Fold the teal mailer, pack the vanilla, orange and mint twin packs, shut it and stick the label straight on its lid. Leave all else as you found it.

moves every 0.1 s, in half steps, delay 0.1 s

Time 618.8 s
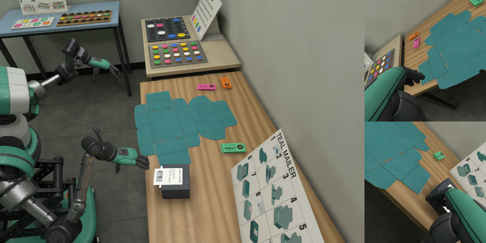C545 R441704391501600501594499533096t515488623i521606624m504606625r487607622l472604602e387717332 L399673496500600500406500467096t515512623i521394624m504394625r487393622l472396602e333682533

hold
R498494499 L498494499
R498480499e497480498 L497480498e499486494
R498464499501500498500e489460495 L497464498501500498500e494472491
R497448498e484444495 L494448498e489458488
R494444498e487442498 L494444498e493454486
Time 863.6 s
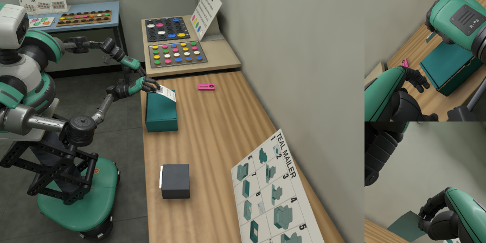C545 R462682491590544504544410502000t515543624i524554625m506554624r490542556l478542551e397665405 L431688521505600499401505513045t515484625i524424625m506424625r490460566l479461560e343665579

R486536500499500504500 L547496516500526500500t500497500i500505500m500505500
R481532500500500507500e496510502 L544496517500524500500t500497500i500503500m500504500
R479530499499500509500e497506501 L544494517502524501500t500498499m500502499l500500499
R479532499500500512500 L545496515501524503500t501489497i499505499m500505498r500500498l500500498
R482532498500500512500 L547496516499524502500t500499500i500501500m500501500r500500501l501500500
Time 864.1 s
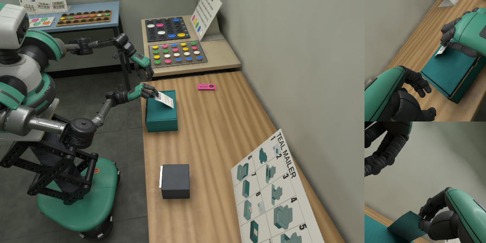C545 R458692491588548504548412502000t515543624i524554625m506554624r490542556l478542551e396669406 L442687525503600499406503534026t515474624i524433625m506433625r490460566l478461560e350667576

R484530499500500514500 L546496518500524500500t500495499i500503499m500503499r500500499l501500499
R486526500499500516500 L534496513500520500500t499504501i500498500m500498501r500500501l500500501
R486526500498500518500 L517498507
R489522498498500513500 Li500498501
R494510498500500507500
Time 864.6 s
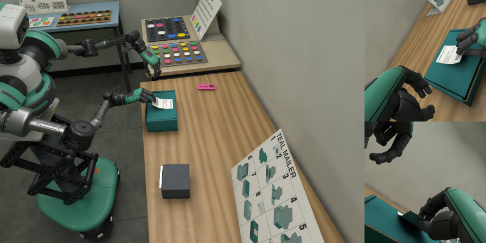C545 R454700491580559504559419503000t515543624i524554625m506554624r490542556l478541551e394672405 L452687529502600499414502550021t515471624i523435625m506434625r490460566l478461559e358667572

hold
hold
hold
hold
hold
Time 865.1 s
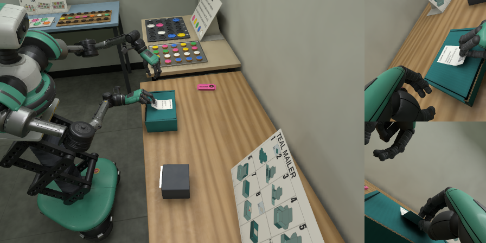C545 R453702491579562504562421503000t515543624i524554625m506554624r490542556l478542551e394673405 L452687529502600499414502550023t515472624i524434626m506434625r490460566l478461560e358667572

L498498499
hold
hold
L497500501
hold
L502498494500502500500
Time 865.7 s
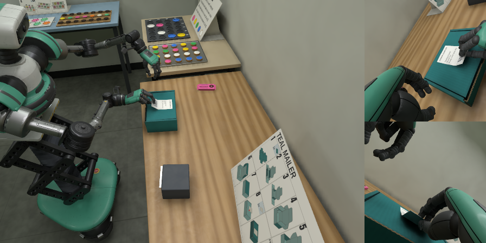C545 R453702491579562504562421503000t515543624i524554625m506554624r490542556l478542551e394673405 L452687529502600499414502550023t515472624i524434626m506434625r490460566l478461560e357667572

L517496459502510501500
L533496421502518501500
L541494398502522501500
L541494393502522501500
L540492395500522500500
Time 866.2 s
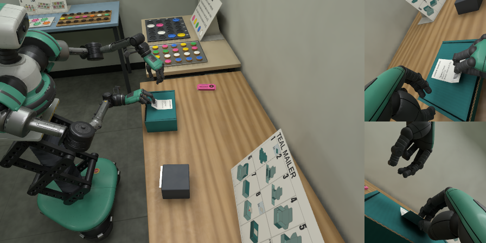C545 R453702491579562504562421503000t515543624i524554625m506554624r490542556l478542551e394673405 L458686513501600500420501561023t515473624i524434626m506434625r490460566l478461560e367668564

L539496401500522500500
L534512415500520500500
L529536433500514500500
L520566463500508500500
Rt500511495i499495498m500495498r500501499 L513584487
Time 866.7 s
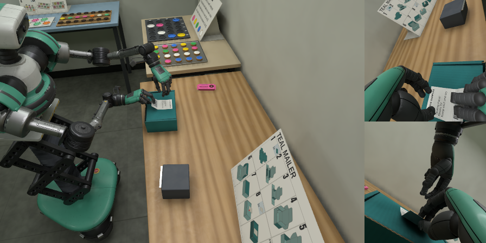C545 R453702491579562504562421503000t515543624i524554625m506554624r490542556l478542551e394673405 L467690491499600500431500573023t515473624i524434626m506434625r490460566l478461560e381668548

L506576499500500500500
L502554501
L500540500502500501500
L498536499
L499530502503500502500
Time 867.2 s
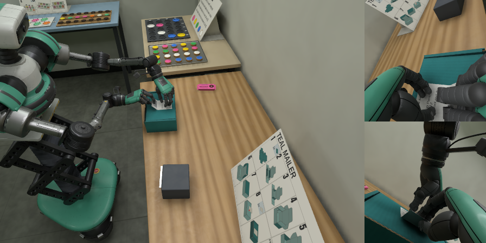C545 R454702491579562504562421503000t514543623i524554625m507554625r490543556l478542551e394673405 L469704490499600500432499573023t515473624i524435625m506434625r490460566l478461560e380673544

Li500498500
hold
Lt500497500i500499500m500501500
Lt501493499i500502500m500502500r500499498l501500498
Lt501488498i500504500m500505499r500500497
Lt501486497i499505499r500500497l501500497
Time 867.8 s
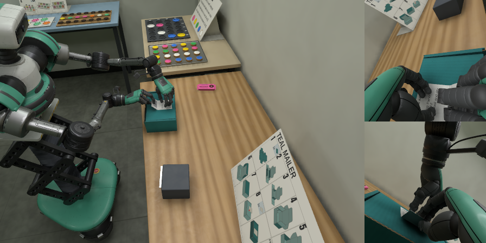C545 R453702491579562504562421503000t514543623i524554625m507554625r490543556l478542551e394673405 L469704490499600501432498573023t515474624i523435625m506435624r490460565l479461559e381672544

Lt501488497r500500497
Rt501509497i499496499m499496498 Lt500497499i500501500m500499500r500500497l501500497
Rt500503499i500499499m500499499 Lt500504501i500499501m500497501r500500497
R500494500t500499500i500501500m500501500 Lt499510503i501494502m500492502r500499504l500500503
R502494501t500499500 Lt499512503i501494503m500492503l499499504
